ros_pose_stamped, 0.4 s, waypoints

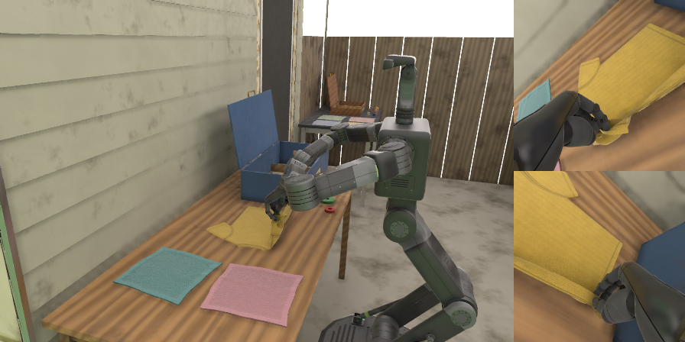R 459 -128 841, -26 0 -97, 97 1 -26, 0, tips 16 45 122, 19 59 125, 4 56 124, -12 51 122, -27 53 109. L 431 125 890, -19 0 -98, -98 0 19, 0, tips 17 -63 114, 25 -46 121, 3 -53 124, -12 -50 122, -28 -53 109. Base. Camera -1 1545 1572, 33 -89 -31, -94 -35 1
right_pose: {position: {x: 0.4592, y: -0.1281, z: 0.8415}, orientation: {x: -0.698, y: -0.704, z: 0.092, w: 0.092}}
right_gripper: {position: 0.0000}
right_thumb: {thumb_x: 0.0158, thumb_y: 0.0448, thumb_z: 0.1215}
right_index: {index_x: 0.0189, index_y: 0.0590, index_z: 0.1254}
right_middle: {middle_x: 0.0036, middle_y: 0.0556, middle_z: 0.1245}
right_ring: {ring_x: -0.0120, ring_y: 0.0510, ring_z: 0.1216}
right_little: {little_x: -0.0271, little_y: 0.0530, little_z: 0.1091}
left_pose: {position: {x: 0.4313, y: 0.1250, z: 0.8898}, orientation: {x: 0.705, y: -0.703, z: -0.068, w: 0.067}}
left_gripper: {position: 0.0000}
left_thumb: {thumb_x: 0.0173, thumb_y: -0.0630, thumb_z: 0.1143}
left_index: {index_x: 0.0251, index_y: -0.0463, index_z: 0.1214}
left_middle: {middle_x: 0.0030, middle_y: -0.0534, middle_z: 0.1239}
left_ring: {ring_x: -0.0121, ring_y: -0.0503, ring_z: 0.1215}
left_little: {little_x: -0.0280, little_y: -0.0526, little_z: 0.1091}
base: {forward: 0.0000, left: 0.0000, turn_left: 0.000}

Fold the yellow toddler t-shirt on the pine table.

right_pose: {position: {x: 0.4628, y: -0.1279, z: 0.8431}, orientation: {x: -0.698, y: -0.703, z: 0.101, w: 0.097}}
right_thumb: {thumb_x: 0.0203, thumb_y: 0.0758, thumb_z: 0.1026}
right_index: {index_x: 0.0199, index_y: 0.0349, index_z: 0.1144}
right_middle: {middle_x: 0.0045, middle_y: 0.0459, middle_z: 0.1195}
right_ring: {ring_x: -0.0121, ring_y: 0.0514, ring_z: 0.1216}
right_little: {little_x: -0.0270, little_y: 0.0530, little_z: 0.1091}
left_pose: {position: {x: 0.4433, y: 0.1251, z: 0.8918}, orientation: {x: 0.704, y: -0.702, z: -0.073, w: 0.073}}
left_thumb: {thumb_x: 0.0202, thumb_y: -0.0756, thumb_z: 0.1045}
left_index: {index_x: 0.0200, index_y: -0.0379, index_z: 0.1172}
left_middle: {middle_x: 0.0043, middle_y: -0.0451, middle_z: 0.1197}
left_ring: {ring_x: -0.0121, ring_y: -0.0503, ring_z: 0.1216}
left_little: {little_x: -0.0279, little_y: -0.0526, little_z: 0.1091}
base: {forward: -0.0001, left: 0.0000, turn_left: 0.000}
